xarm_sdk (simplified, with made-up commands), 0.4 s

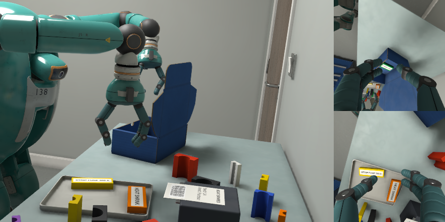R 525 -303 113, -1 1 -100, 82 57 0, 52, tips 0 -35 145, 12 34 147, -12 34 146. L 437 177 156, 20 -39 -90, 90 44 1, 30, tips 0 24 146, 12 -23 146, -12 -23 146. Base. Camera 851 -1198 393, -24 95 -21, 96 26 9
right.set_servo_cartesian([524.6, -302.8, 112.9, 179.9, -0.9, 124.7])
right.set_gripper_position(350)
right.move_thumb(0.0, -35.0, 145.1)
right.move_index(11.5, 34.1, 146.7)
right.move_middle(-11.5, 33.8, 146.2)
left.set_servo_cartesian([437.1, 177.0, 156.4, 179.5, 26.1, 116.0])
left.set_gripper_position(202)
left.move_thumb(0.0, 24.1, 145.5)
left.move_index(11.5, -23.1, 146.3)
left.move_middle(-11.5, -22.7, 146.4)
base.move(0.0, 0.0, 0.0)

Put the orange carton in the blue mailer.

right.set_servo_cartesian([578.3, -366.4, 86.5, 179.6, -0.4, 111.3])
right.move_thumb(0.0, -36.0, 145.4)
right.move_index(11.5, 33.5, 146.2)
right.move_middle(-11.5, 34.2, 146.2)
left.set_servo_cartesian([437.1, 176.9, 156.3, 179.5, 26.1, 116.0])
left.set_gripper_position(199)
left.move_thumb(0.0, 23.7, 144.9)
left.move_index(11.5, -23.3, 146.3)
left.move_middle(-11.5, -22.4, 145.6)
base.move(0.2, 0.1, 0.0)
